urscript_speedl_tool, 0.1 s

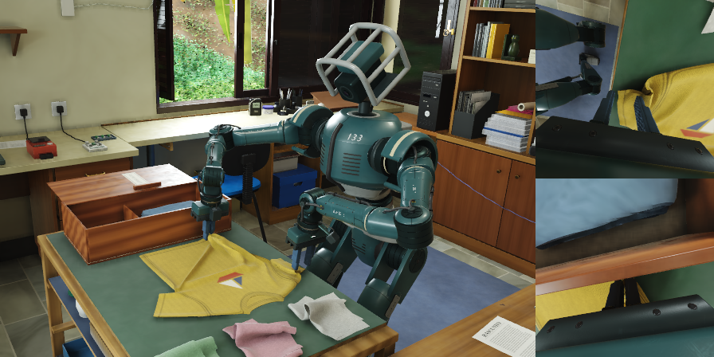R -167 729 1560, -8 99 9, 82 1 57, 5. L 121 723 1380, -10 99 14, -82 0 -57, 35. Base. Camera 764, 1 32 95, 100 -3 0

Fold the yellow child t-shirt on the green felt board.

speedl(in_tool([0.000, 0.000, 0.000, 0.00, 0.00, 0.00]), a=5) # right
rq_move(255) # right
speedl(in_tool([-0.042, 0.006, -0.119, 0.00, 0.00, 0.00]), a=5) # left
rq_move(174) # left
set_base([0.000, 0.000, 0.00])
